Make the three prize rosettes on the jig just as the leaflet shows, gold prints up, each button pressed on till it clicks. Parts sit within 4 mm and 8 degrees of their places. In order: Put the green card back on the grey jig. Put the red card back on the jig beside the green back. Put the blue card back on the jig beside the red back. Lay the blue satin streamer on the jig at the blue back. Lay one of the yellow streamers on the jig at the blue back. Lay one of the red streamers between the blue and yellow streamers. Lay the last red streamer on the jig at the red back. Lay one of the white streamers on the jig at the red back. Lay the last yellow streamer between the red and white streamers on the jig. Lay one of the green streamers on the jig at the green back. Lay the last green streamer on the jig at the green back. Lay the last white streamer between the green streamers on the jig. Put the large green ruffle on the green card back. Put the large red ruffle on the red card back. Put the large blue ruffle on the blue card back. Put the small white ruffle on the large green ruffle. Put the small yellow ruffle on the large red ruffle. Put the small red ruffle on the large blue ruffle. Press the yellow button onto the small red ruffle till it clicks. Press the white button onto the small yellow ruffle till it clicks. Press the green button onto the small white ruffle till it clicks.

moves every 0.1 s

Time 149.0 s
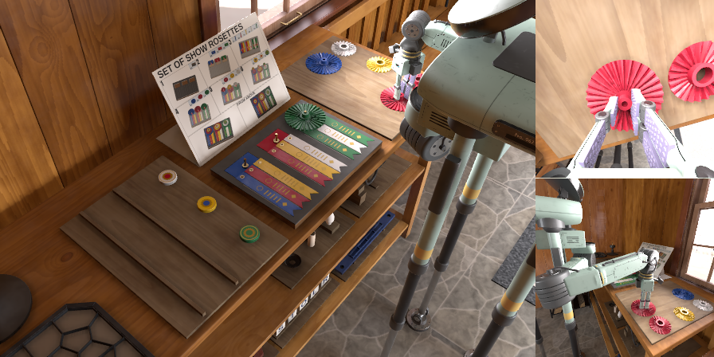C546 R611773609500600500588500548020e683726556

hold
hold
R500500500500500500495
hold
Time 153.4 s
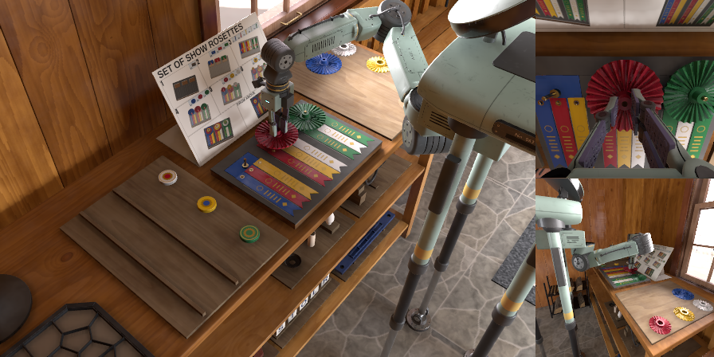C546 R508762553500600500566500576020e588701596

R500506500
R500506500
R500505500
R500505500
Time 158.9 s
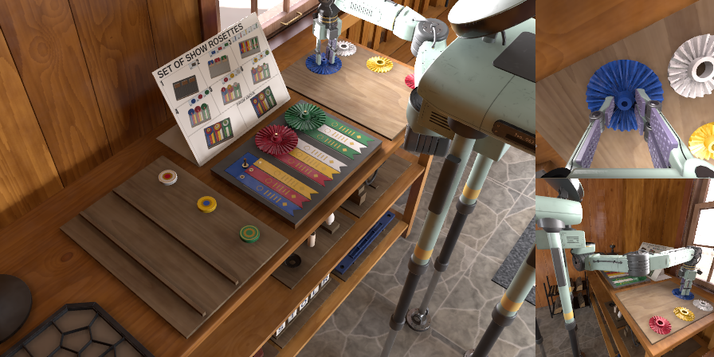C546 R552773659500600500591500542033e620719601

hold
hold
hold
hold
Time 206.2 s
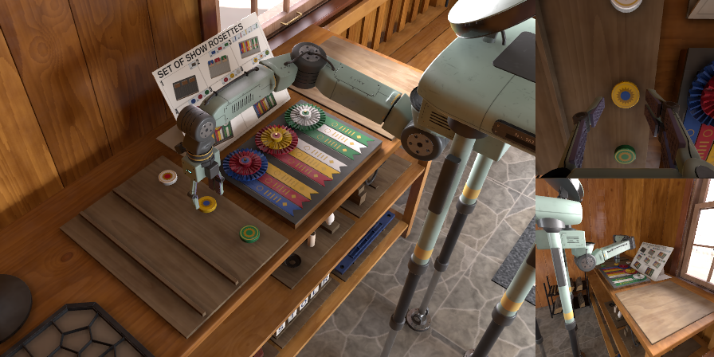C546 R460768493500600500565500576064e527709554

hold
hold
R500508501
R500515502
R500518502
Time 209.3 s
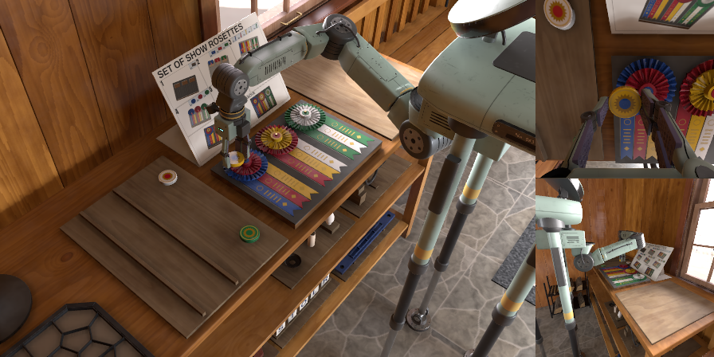C546 R481757520499600500565500576050e548702577

R523512531e528505524
R513518518
R506516507
hold
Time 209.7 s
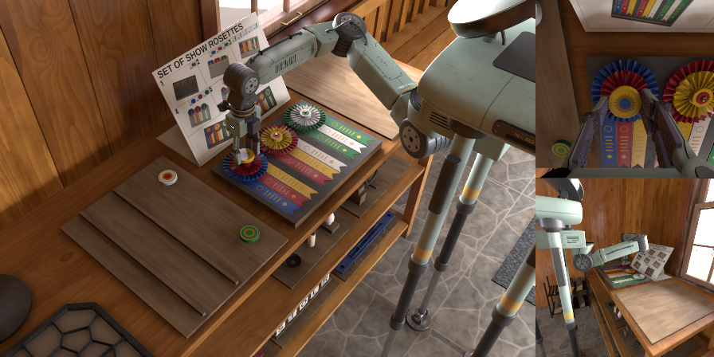C546 R486762527500600500565500576050e556705584

hold
hold
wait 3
R499501500
R499503500
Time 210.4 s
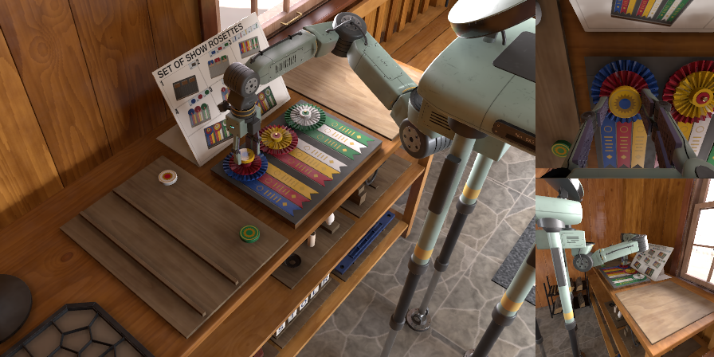C546 R486762527500600500565500576050e556705584

R500505500
R500505500
R500505500
R500505500
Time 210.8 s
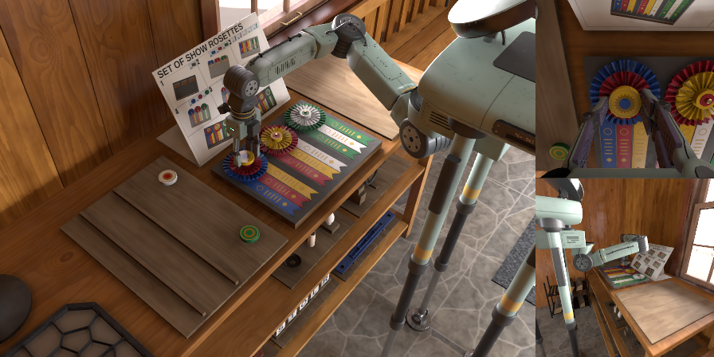C546 R486764527500600500565500576050e555706585

R500506500
R500506500
R500506500
R500509500
R500511500500500500500
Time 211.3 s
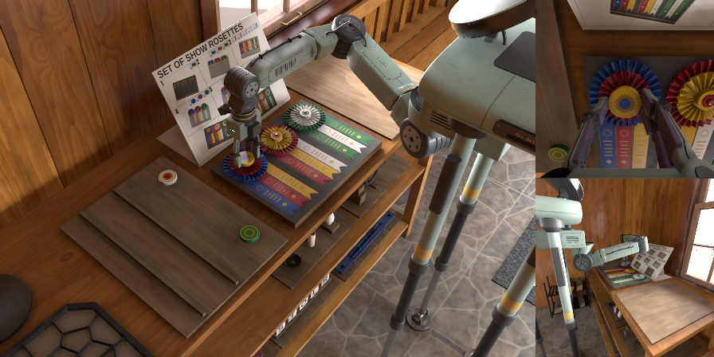C546 R486765527500600500565500576050e555707585

R500513500
R500514500
hold
hold
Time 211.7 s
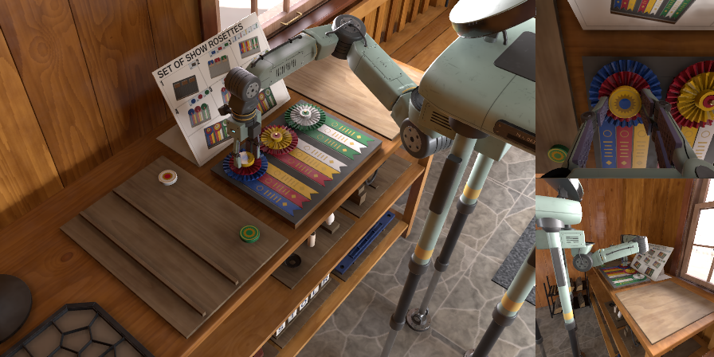C546 R486765527499600500565500576050e555707585

hold
R500506500
R500501500500500499510e501497500
R500500500
hold
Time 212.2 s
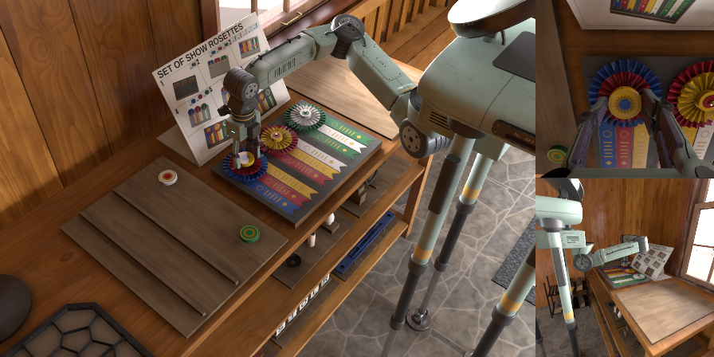C546 R485765527500600500565499576058e555706585

hold
hold
hold
R498486495500500501504
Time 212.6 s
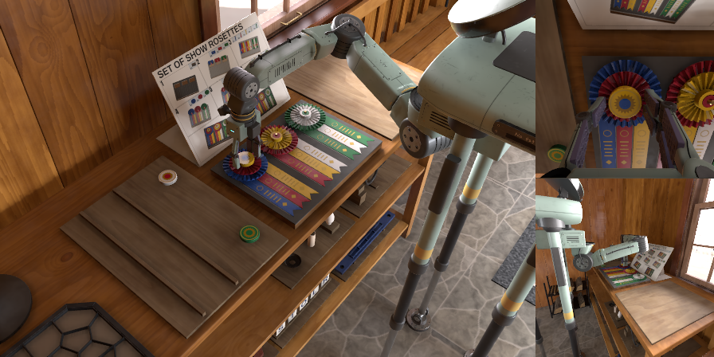C546 R486765527500600500565500576060e555706585

R493474488
R484475472e478487478
R474487460e466491468
R461496464e461499464
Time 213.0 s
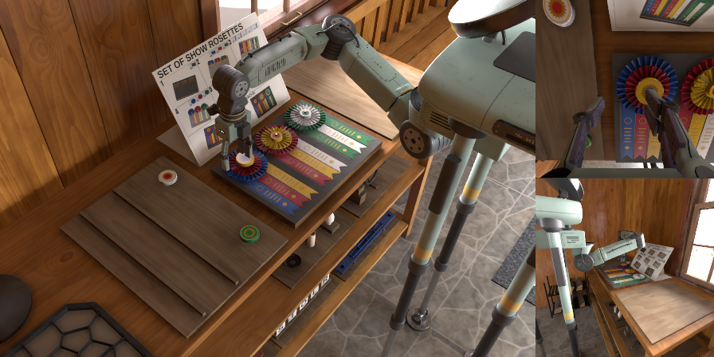C546 R478757515500600500565500576064e547702577

R450499477e462505463
R444501495e467509466
R443501508e472509468
R441501514e473510465
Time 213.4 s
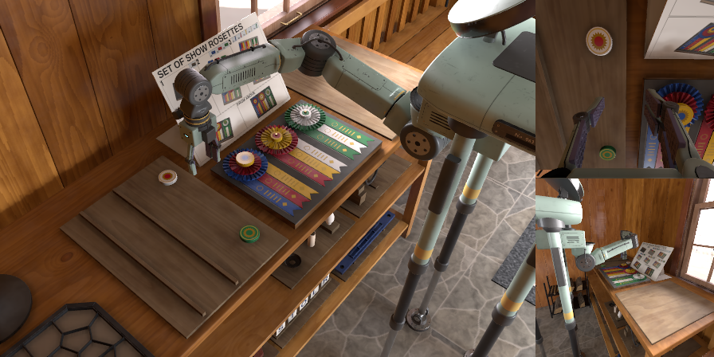C546 R455756514500600500565500576064e533705562

R441503515500500501500e472511459
R443511514e472516454
R449520514e474520452
R468528509e483520469
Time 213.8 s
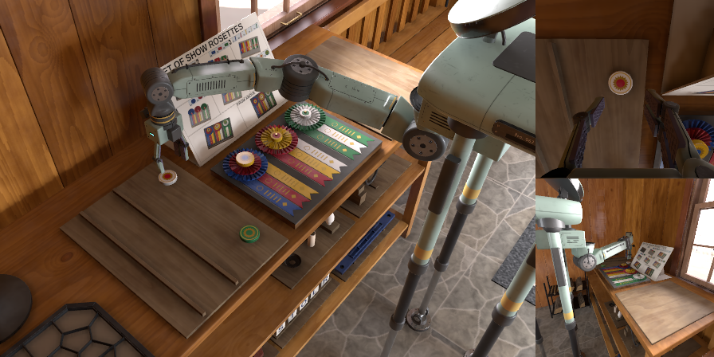C546 R434761519501600499565500576064e521711543

R484530505e491518488
R495521503e498510502
R498507502
hold
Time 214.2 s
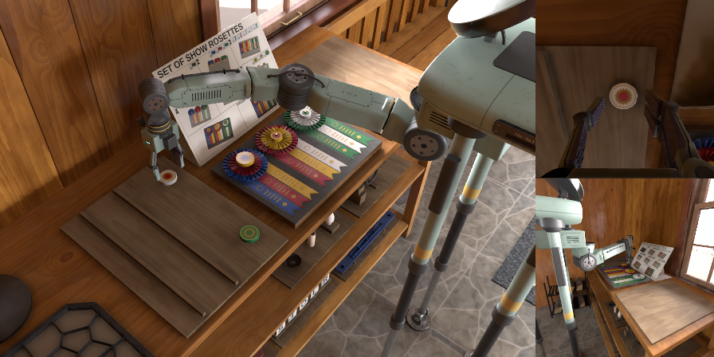C546 R431768519500600500565500576064e519716540

hold
hold
R499508499
R499516498
R499520498
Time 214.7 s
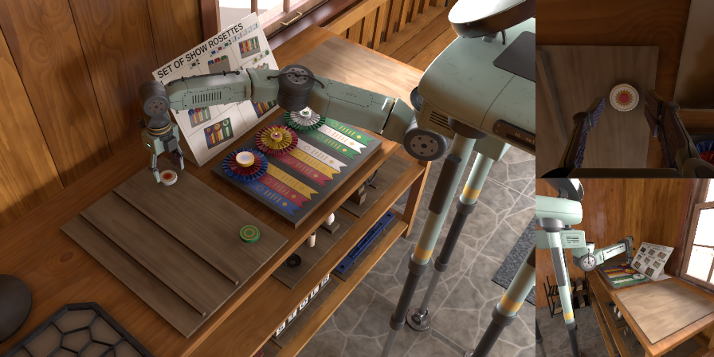C546 R431771519500600500565500576064e519717540

R500515500
R501509500
R500503500
hold
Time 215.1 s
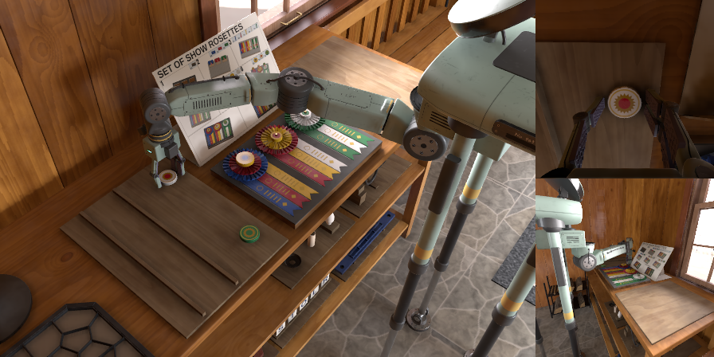C546 R431775519500600500565500576064e519719541

R500499500500500500476
hold
hold
hold
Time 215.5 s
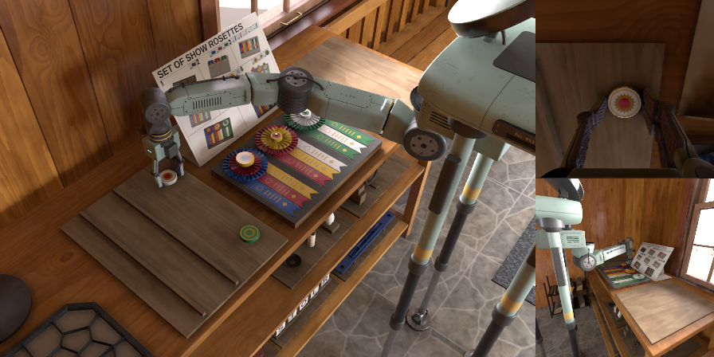C546 R431775519500600500565500576053e519719541

hold
hold
hold
hold
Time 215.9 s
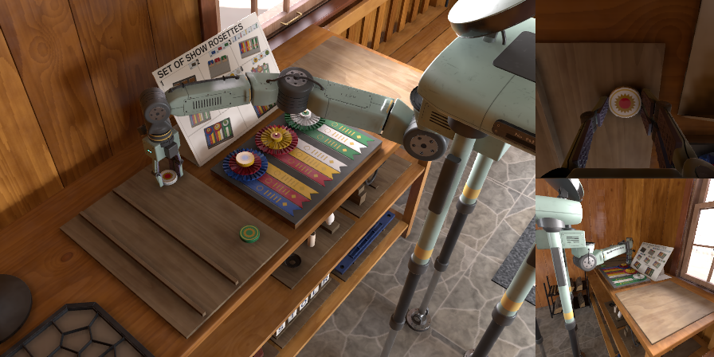C546 R431775519500600500565500576050e519719541

hold
hold
R500486500
R501471500
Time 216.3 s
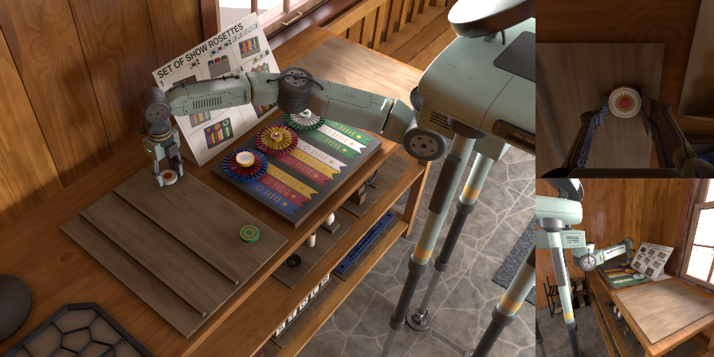C546 R431774519500600500565500576050e519719541

R509458500e506475504
R520457500
R535469501
R548484501
